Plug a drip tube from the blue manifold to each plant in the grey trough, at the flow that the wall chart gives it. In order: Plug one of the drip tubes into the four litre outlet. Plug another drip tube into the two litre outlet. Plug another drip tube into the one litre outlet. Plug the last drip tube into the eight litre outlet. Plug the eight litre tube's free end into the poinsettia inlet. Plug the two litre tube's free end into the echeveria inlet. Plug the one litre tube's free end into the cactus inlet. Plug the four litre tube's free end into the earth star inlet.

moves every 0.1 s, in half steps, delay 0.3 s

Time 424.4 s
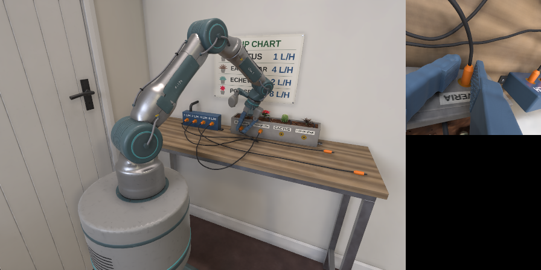C523 R545604510466591521419460542020e504495446

R520466471502508499500
R537466458503520501500
R552470452504530502500
R564476449504536502500
R569480449504540502500
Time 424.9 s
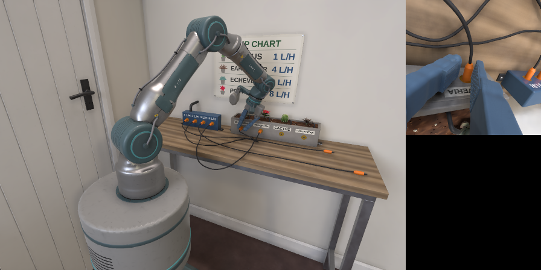C523 R547600508466591522419460543019e503493443

R571484450503540503500
R573488450503540503500
R574490451500540503500
R573490453501540503500
R574492455499538502500
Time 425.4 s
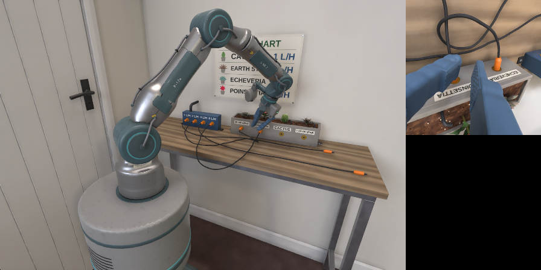C523 R564594495473590535438456565019e507491433

R576494452498538504500
R575494452497540503500
R576496453497540503500
R575496454498540501500
R577500452496540501500
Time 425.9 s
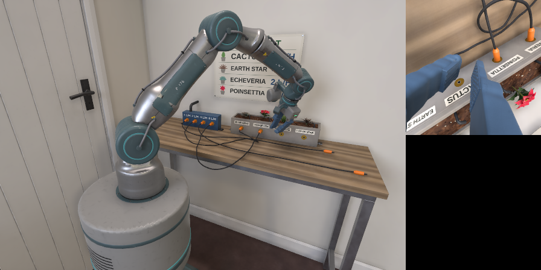C523 R584592483484589543465454582019e514493425

R577500453496540500500
R577502456494538500500
R578502455494538498500
R578504457494540497500
R577508456493540497500
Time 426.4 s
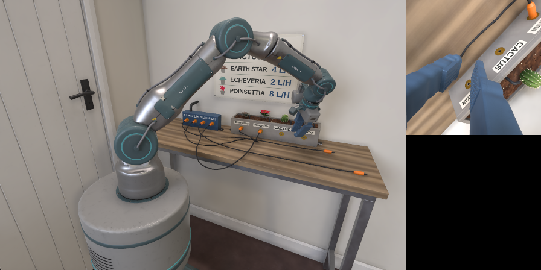C523 R606593470498590543501457590019e522500420

R577514460493540496500
R565516468494534496500
R544516482495528493500
R523512491496518495500
R506504499
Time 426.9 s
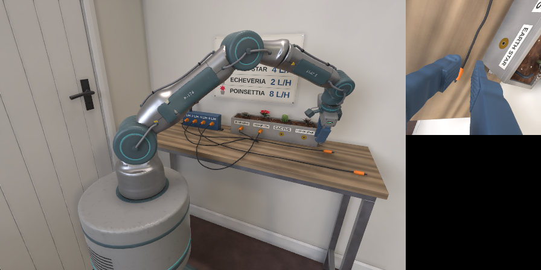C523 R625595460511592537529462588019e528507418

R500498500499502498500
hold
hold
R497498499
R497500499
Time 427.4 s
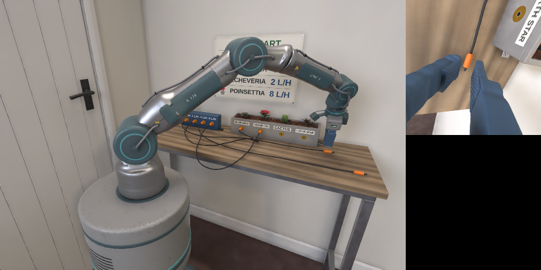C523 R631598457518593532541463584019e530510418

R500514504500502500500
R504530511500506500500
R510548517500506500500
R512552521
R508544516500502500500
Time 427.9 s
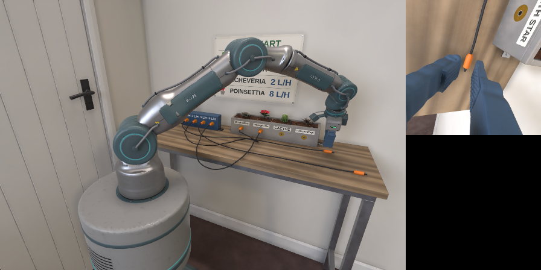C523 R632600458518593532541463583019e531510418

R505528511499502498497
R503514505
R499510503
R498508501502500499500
hold
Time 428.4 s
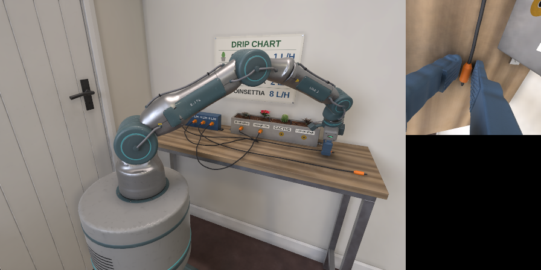C523 R634611462519593531544464582019e535518422

hold
hold
R498504501502500499484
hold
hold
hold
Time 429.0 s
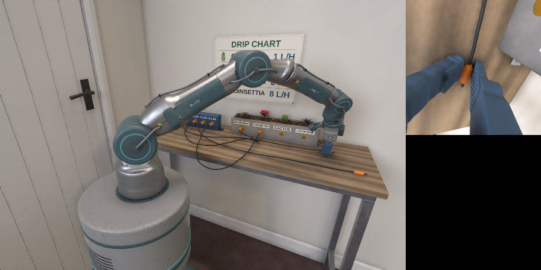C523 R635612462519593531544464582016e535518422

hold
R497500499500500500500
hold
hold
R494490499500498500500
R492480498502494499500
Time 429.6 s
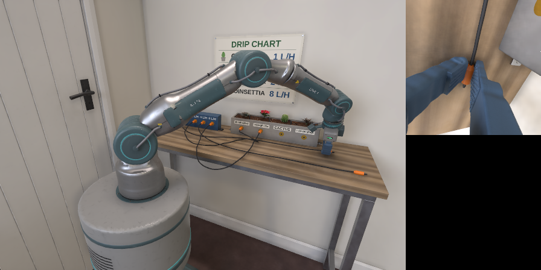C523 R635612462519593531544464582010e535518422

R482464497503482501500
R473454498507470503500
R466454501506464503500
R460460504505462502500
R454468508505462502500
R450470508506462500500
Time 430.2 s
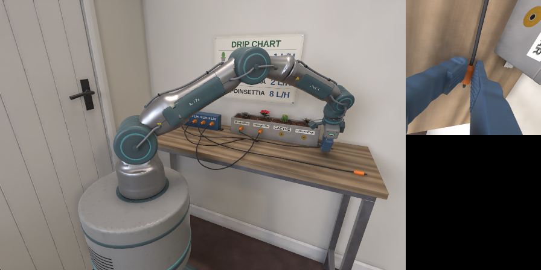C523 R631606462514592536531461587010e533515419

R449476509506462500500
R449478510506462499500
R449482512504462500500
R447484513504462498500
R446488513504462498500
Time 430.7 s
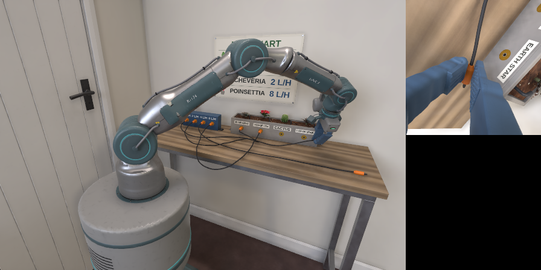C523 R621599464502590543504457590010e531510418

R447490514502462496500
R447494514501462496500
R448494515501462496500
R447496516501462496500
R447500517501462496500
